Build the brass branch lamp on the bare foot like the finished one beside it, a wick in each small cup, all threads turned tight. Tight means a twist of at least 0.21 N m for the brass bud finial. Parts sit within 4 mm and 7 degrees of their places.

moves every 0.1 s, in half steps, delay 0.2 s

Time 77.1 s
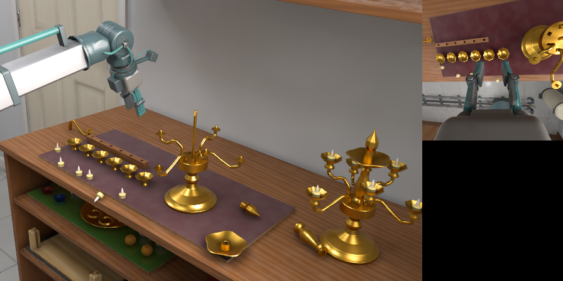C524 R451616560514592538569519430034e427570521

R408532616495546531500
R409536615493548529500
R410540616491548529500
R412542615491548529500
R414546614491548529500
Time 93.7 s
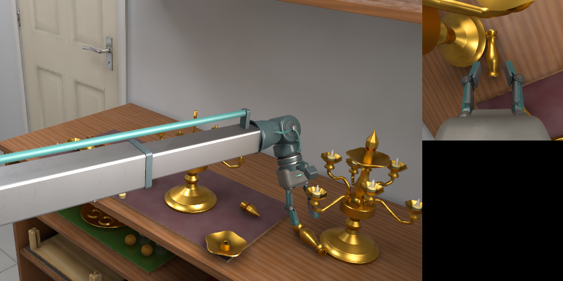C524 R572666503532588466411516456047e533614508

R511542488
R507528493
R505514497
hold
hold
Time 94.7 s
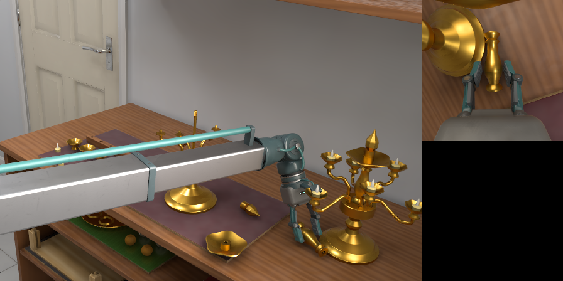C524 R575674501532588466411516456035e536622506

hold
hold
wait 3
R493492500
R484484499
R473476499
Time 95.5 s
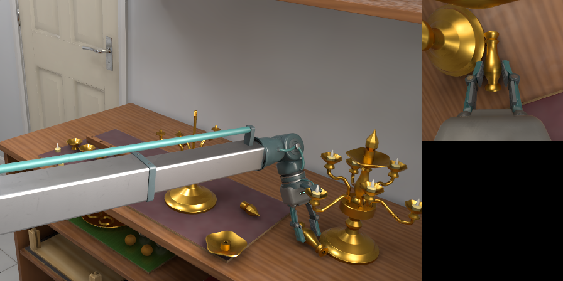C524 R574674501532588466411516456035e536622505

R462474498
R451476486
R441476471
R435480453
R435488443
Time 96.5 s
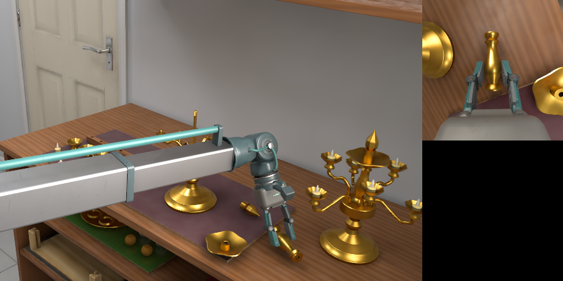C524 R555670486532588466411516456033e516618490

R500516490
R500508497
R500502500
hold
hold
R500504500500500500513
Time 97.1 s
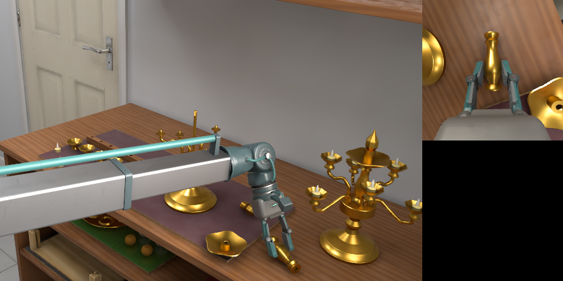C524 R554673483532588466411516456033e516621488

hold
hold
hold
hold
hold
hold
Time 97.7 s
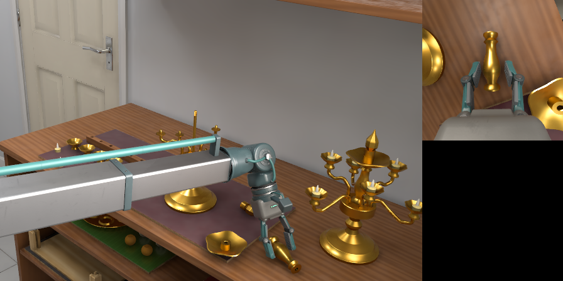C524 R554674483532588466411516456047e516622488

hold
R498478501
R495456503505500504500
R476442514531496520500
R457440523558494538497
R453448520571494546500
R464460511574494546500
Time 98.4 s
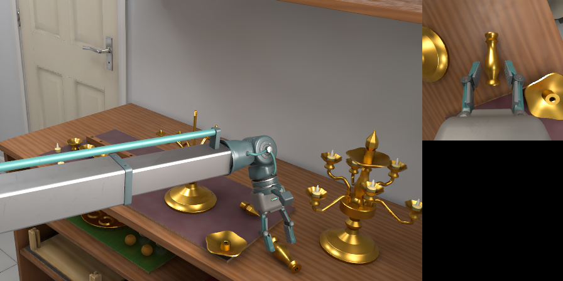C524 R551665485523595481411513457047e517611482

R493484490579492550500
R523500470591492556500
R547512455601492561500
R557514453605492563500
R558518454591492554500
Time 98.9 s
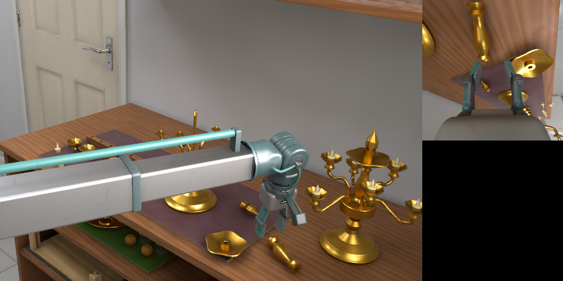C524 R550662482484589543409504458044e536611448

R553518458572494540500
R535514470543498523500
R517506486
R503500498505500504500
hold
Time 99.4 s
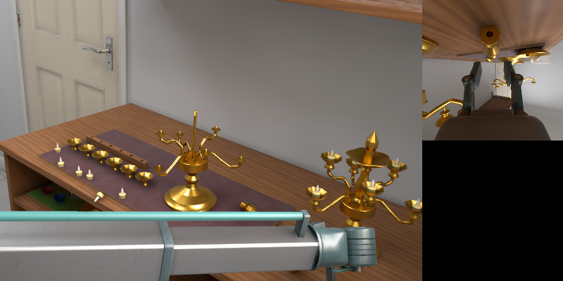C524 R560665475462551577410500456044e558633424

hold
R500520500
R500540503
R500554503
R501552502
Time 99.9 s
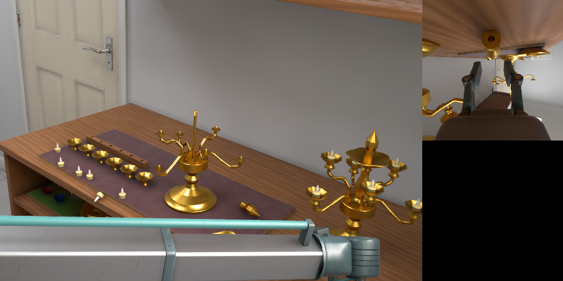C524 R560669475461550577410500456044e558636424

R500538500
R500522500
R500512500
hold
hold
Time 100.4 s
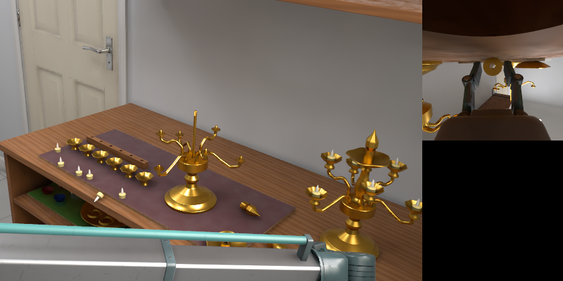C524 R560675475461550577410500455044e558643425

R500500500500500500460
R500500500500500500460
R500500500500500500460
R500500500500500500460
hold
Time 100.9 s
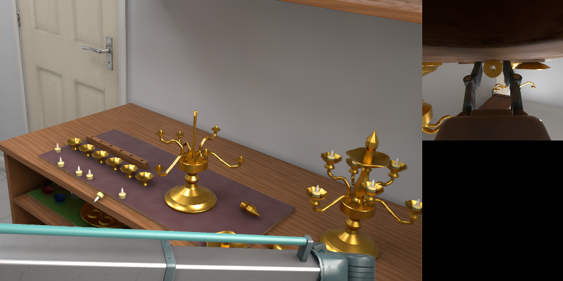C524 R560676475461550577410500456030e558643425

hold
hold
hold
R500470500
R497438502501498494500
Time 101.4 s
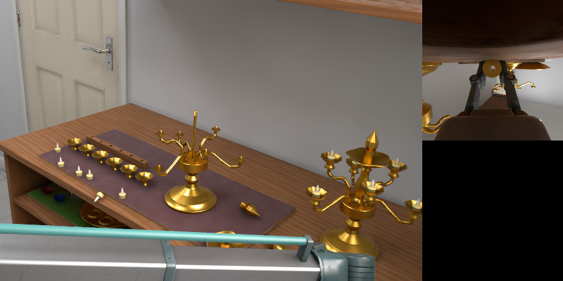C524 R560676475461550577410500455023e558643425

R490394510501492480500
R481366515500486461500
R471354528500480444500
R462354536497474433500
R450360547496470427500
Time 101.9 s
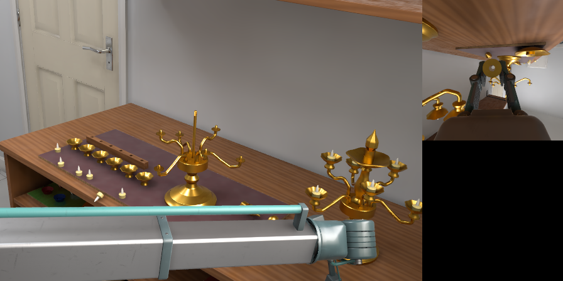C524 R557654478467559574416517449023e552619429

R444366556493466427500
R438372561491464428500
R434378566488462430500
R428384572485460433500
R423390575482458432500
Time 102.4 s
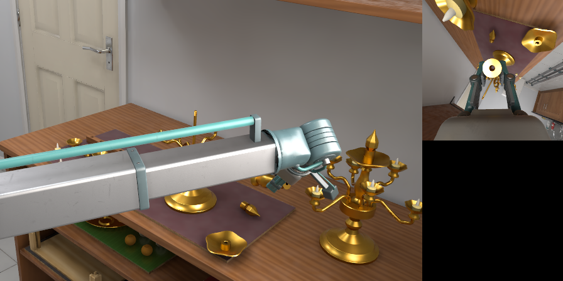C524 R545624490488577563453551428023e529584445

R418396579479456434500
R416400583475456437500
R413406588473454441500
R409412590472454442500
R406420592467452442500
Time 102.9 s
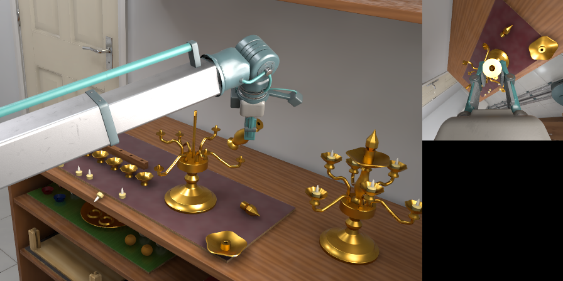C524 R527601508512587547508546412023e500558468

R403428595465454444500
R401438599464456449500
R401452599467460457500
R415476584475472471500
R433496564487484485500
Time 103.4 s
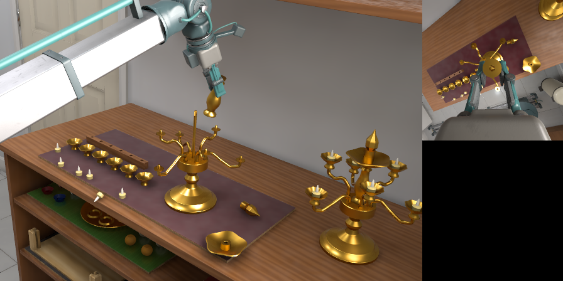C524 R505586530535588531552509415023e469545496

R462504536
R483502514499498498500
R495498503
hold
hold
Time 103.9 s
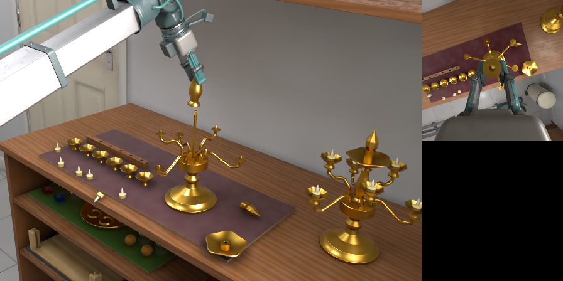C524 R496586539539588528558500418023e459545505

R499506498506500491500
R499514498513500484500
R498522497511500485500
R499524498
R500524500
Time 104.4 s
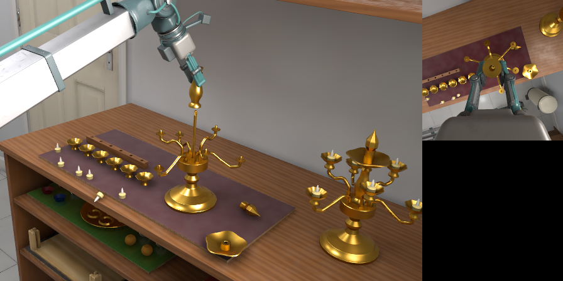C524 R496588539545583532558500418023e456549502

R500522500502500499500
R499512498
hold
hold
hold
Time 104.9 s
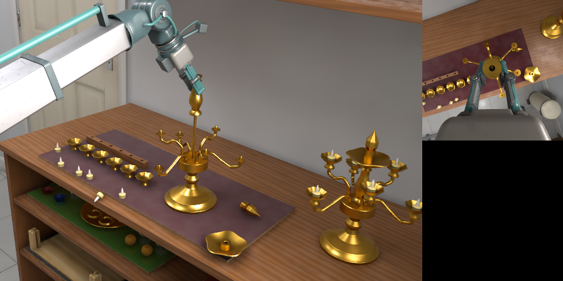C524 R496593539546582533558500418023e455554501

R500532500
R500568500
R500600500
R499610498
R499610498
R499602498
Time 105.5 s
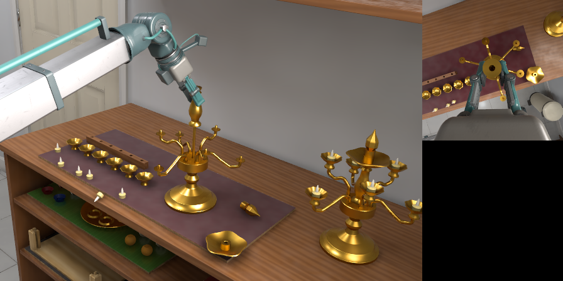C524 R496606539546582533558500418023e455567501

R499578498
R499552498
R499526498
hold
hold
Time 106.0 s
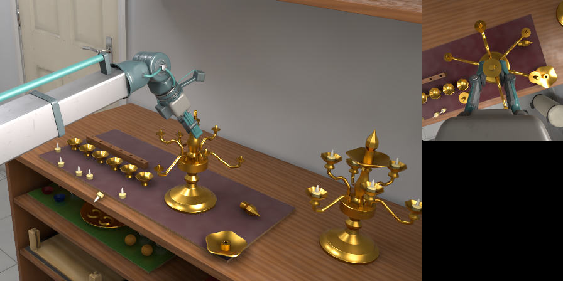C524 R496625539546582533558500418023e455582501

R499502498500500500515
hold
hold
R500500500
hold
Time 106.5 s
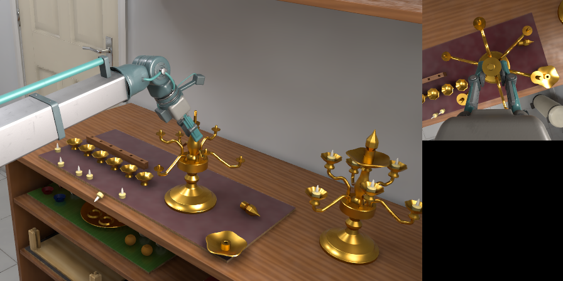C524 R496625539546582533558500418037e454582500

hold
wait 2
R500476500
R500452500
R500434500
R498426501500502500528
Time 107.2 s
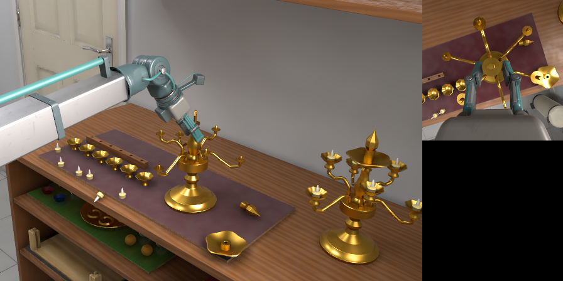C524 R496623539546582533558500418038e455579501

R495412503500504503500
R487392509500510507500
R467384518500518517500
R444390532499526523500
R421426548500530524500
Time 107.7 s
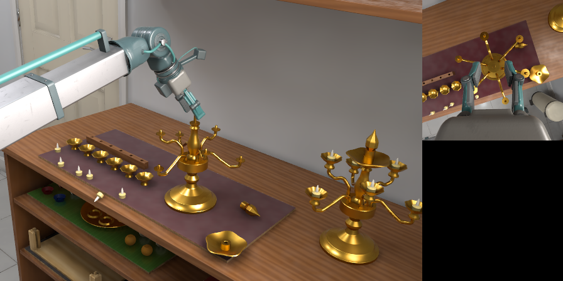C524 R495603540545584531555502416058e454560504

R407474555499532523500
R404534558497534524500
R407580555497536527500
R418616547497538527500
R433636537496540525500
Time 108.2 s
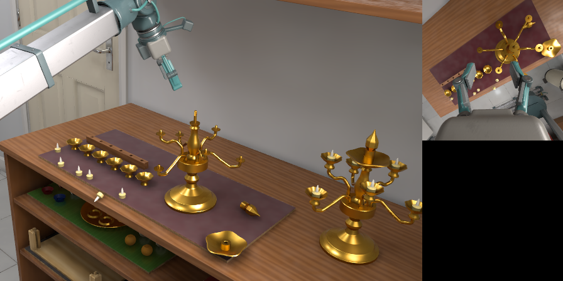C524 R476595550535591521532509406066e443553520

R451648527494540523500
R463654521492540523500
R475656513492542523500
R481656508490542521500
R489654505491538519500
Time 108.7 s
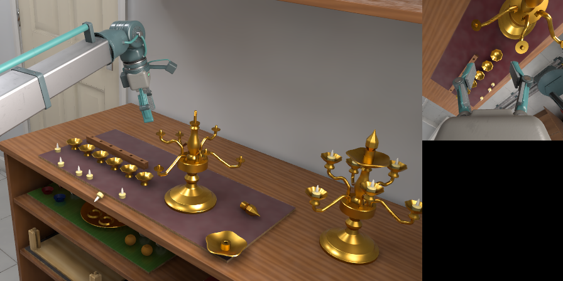C524 R463627558522597508499508400066e440579533

R494646502491532516500
R497616500495522511500
R499580498496512505500
R502540499
hold
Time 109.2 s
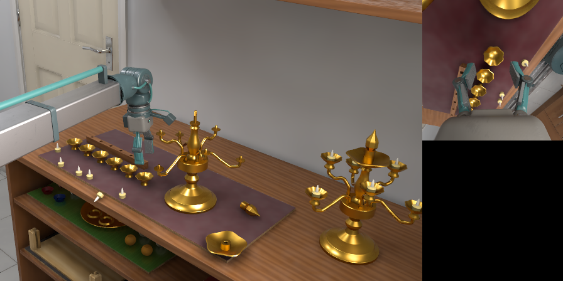C524 R461659559510599498473500404066e443604538

R500502500
hold
hold
R502526499
R503550498
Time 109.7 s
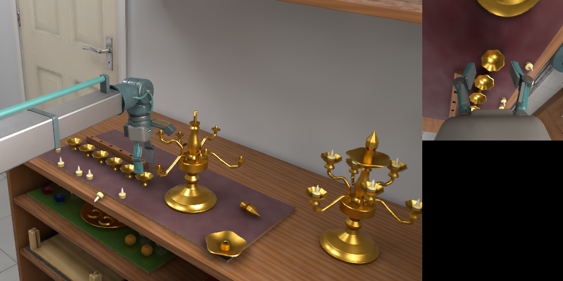C524 R461662558510599497473500404066e443606538

R503556498
R502542499
hold
R500508500
R500502500
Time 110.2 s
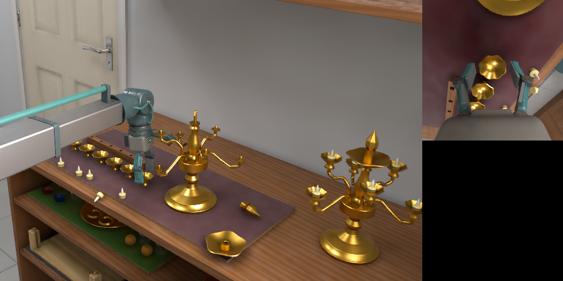C524 R462671558510599497473500404066e444614538

R500500500500500500460
R500500500500500500460
R500500500500500500460
hold
R500500500500500500460
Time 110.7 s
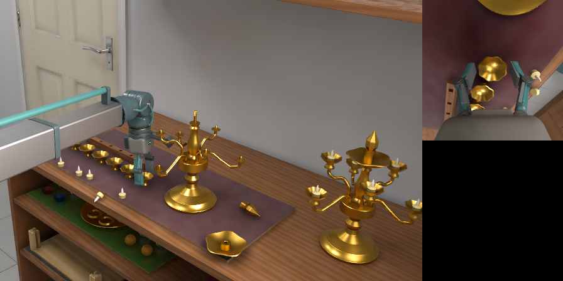C524 R462671558510599497473500404059e444614538

R500500500500500500490
R500500500500500500490
R500500500500500500490
hold
hold
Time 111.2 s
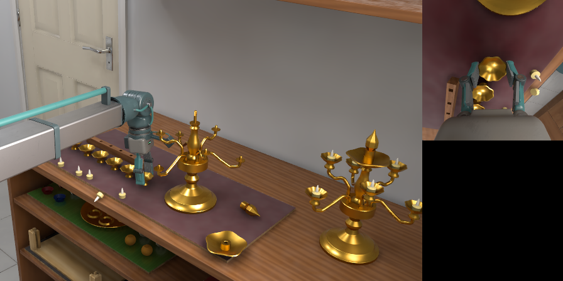C524 R462671558510599497473500404051e444614538

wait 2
R500468500
R500432500501496502500
R504390502501486502500
R508368504501476502500
R513354508500470503500
R520350511501466504500
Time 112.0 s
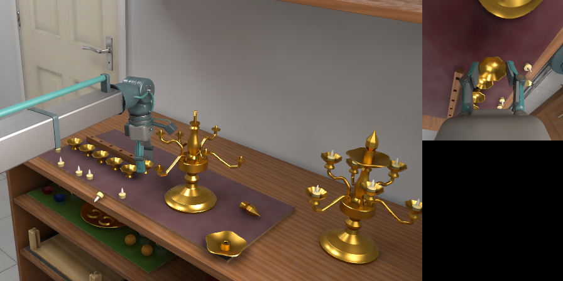C524 R462655559510600498480500402050e445599538

R531352513502466503500
R542356512501466502500
R557362509501466502500
R573370503501466502500
R594386491501472502500
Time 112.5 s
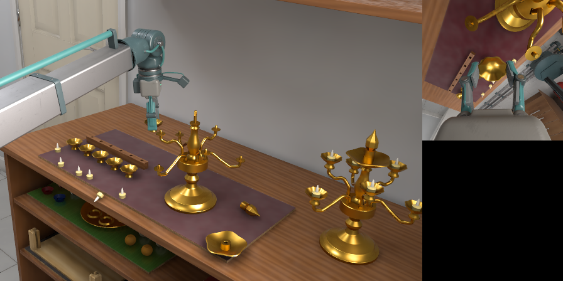C524 R470622561508600501506501400050e453570539

R608404480501478502500
R622430466500486500500
R632456454
R635484442500498500500
R634504433
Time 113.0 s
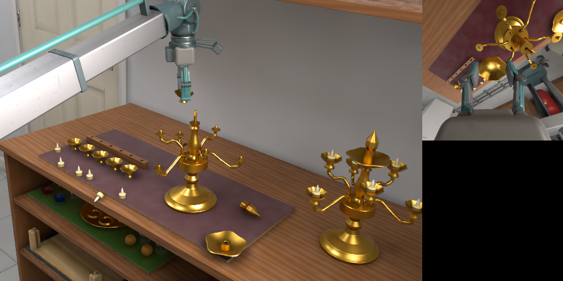C524 R494602556506600503522502402051e476552535

R627528426
R618548425
R603572428
R584586439
R553580458
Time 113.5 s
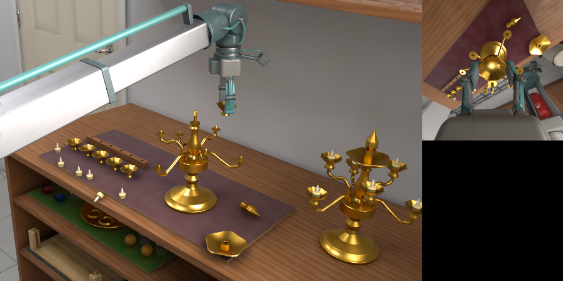C524 R522609540506600503522502402051e502558521

R528562478
R509536491
hold
hold
hold
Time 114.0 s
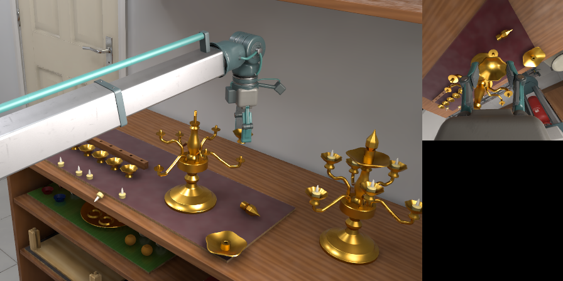C524 R529621534506600503522502402051e508569516

hold
R503522500
R506544501502500499500
R506554501
R501548502
R497540500
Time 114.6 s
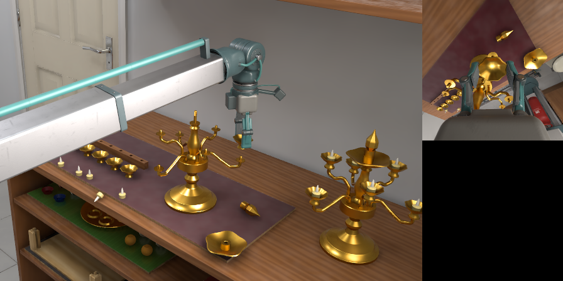C524 R530628534507600504522502402051e508575515

R497534500
R500522500
hold
hold
hold
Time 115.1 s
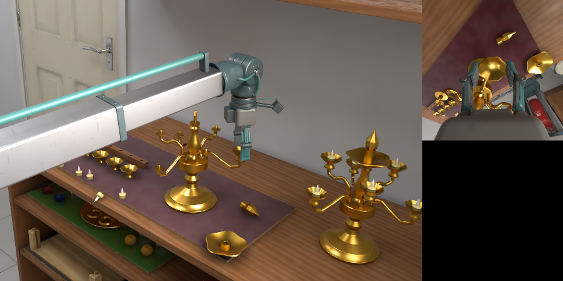C524 R530634534507600504522502402050e508580515

R500500500500500500513
hold
hold
hold
hold
hold
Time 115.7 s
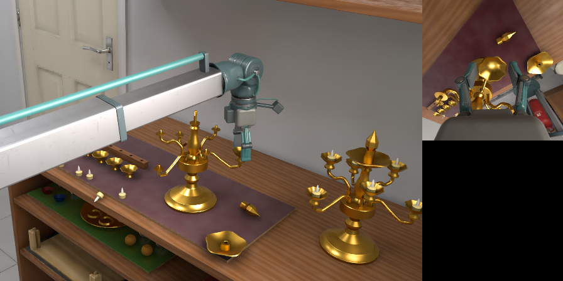C524 R530634534507600504522502402064e508581515

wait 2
R498476501
R494450502500502500503
R472420502500506500500
R445408505498510501500
R410412511500514503500
R383428518500518503500
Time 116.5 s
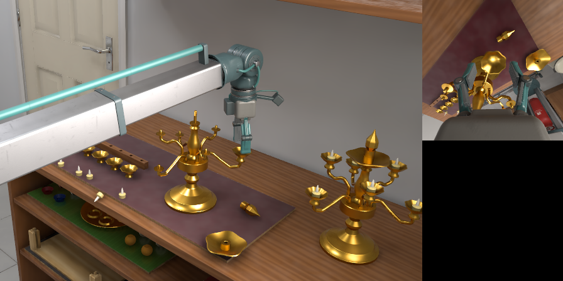C524 R526622535507600503519502402067e504570516

R365452523501522504500
R357472529499522506500
R356492535499522506500
R356508542498522504500
R361526546500524503500
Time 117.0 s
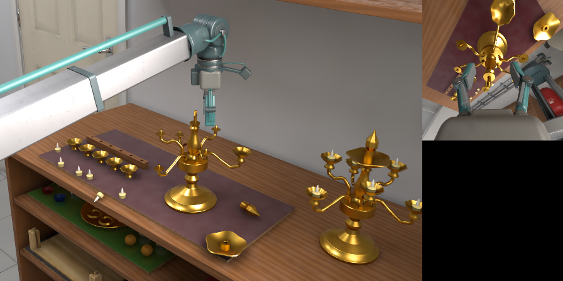C524 R500612539504600502505502400067e479561521

R366542552500524503500
R375558555501522504500
R383572560499522506500
R396588561498522504500
R409598561498522504500
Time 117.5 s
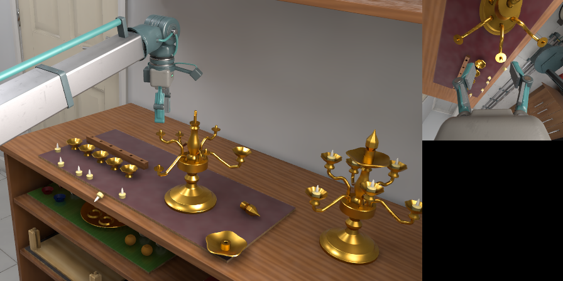C524 R470620551503600501487502401067e453570531

R423612561500518503500
R439620560500512503500
R455628551501506502500
R470624541
R483602524
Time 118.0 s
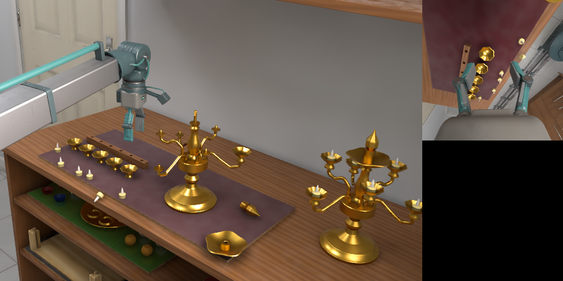C524 R451644564500600499473500404067e439592544

R492572513
R496538505
hold
R500502500
hold
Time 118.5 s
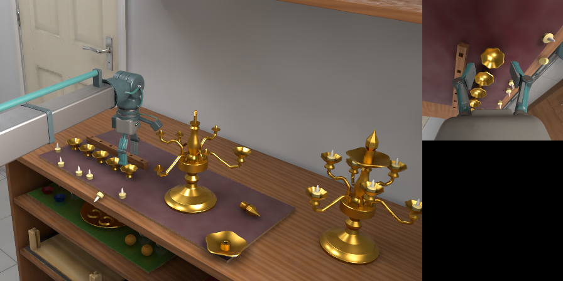C524 R448662569500600500473500404067e437606546

hold
R503526500
R504550499500502500500
R504554499
R502540499
hold
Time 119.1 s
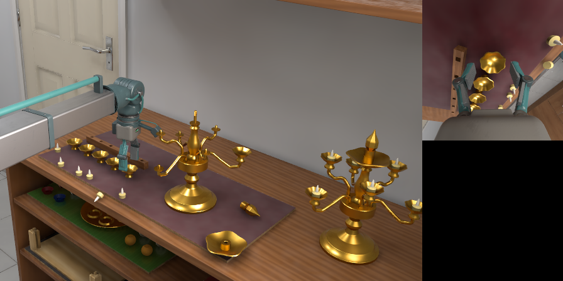C524 R449669569500600500472500404067e437611546

R500508500
hold
R500500500500500500460
R500500500500500500460
R500500500500500500460
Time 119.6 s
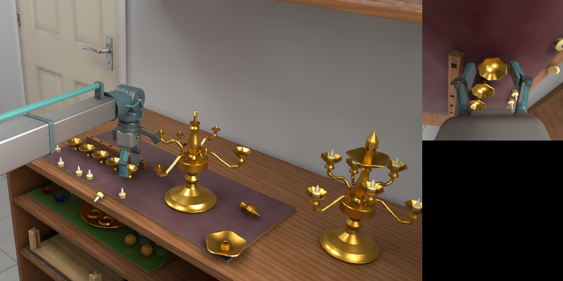C524 R449671569500600500472500404063e437614546

R500500500500500500460
R500500500500500500490
R500500500500500500490
R500500500500500500490
hold
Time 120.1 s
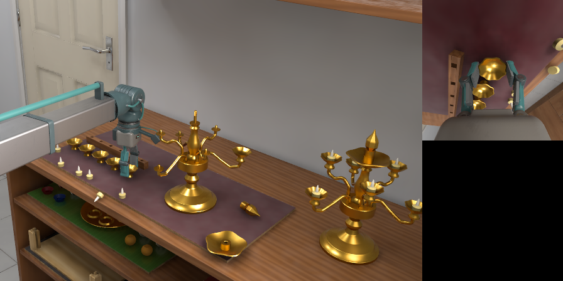C524 R449671569500600500472500404050e437614546

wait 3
R500470500
R502436496500498500500
R505394487500492500500
R509372474500486500500
R516364460501482502500
R524366447501480502500
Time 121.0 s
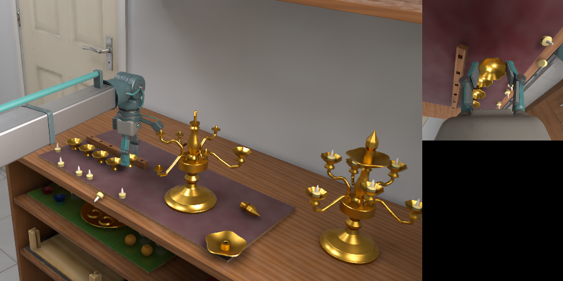C524 R449655567500600500476500403050e438600544

R535374432501480502500
R547384421500480500500
R557396414502480499500
R569404410502480499500
R578414409503478500500
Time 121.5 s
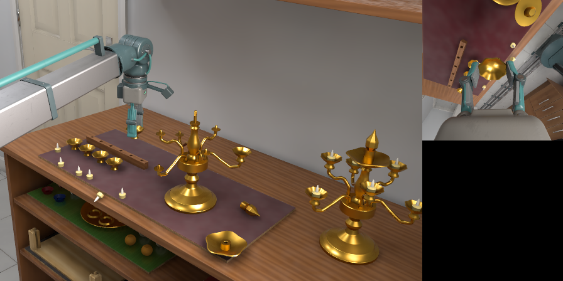C524 R458627551500600502491502400050e445575529

R588422409500478500500
R596432411500478500500
R604438415500480500500
R613448421502480499500
R620456428502480499500
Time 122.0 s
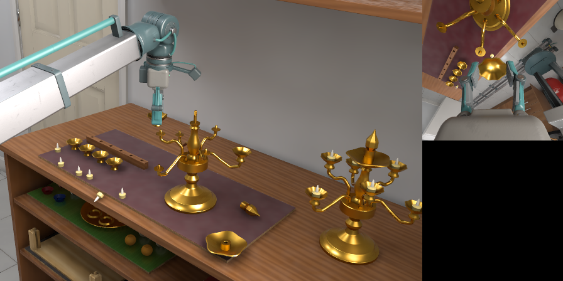C524 R478610531499600503508503400050e463560511

R621478440502482499500
R613498453500486500500
R581522470500490500500
R549534486
R518528495
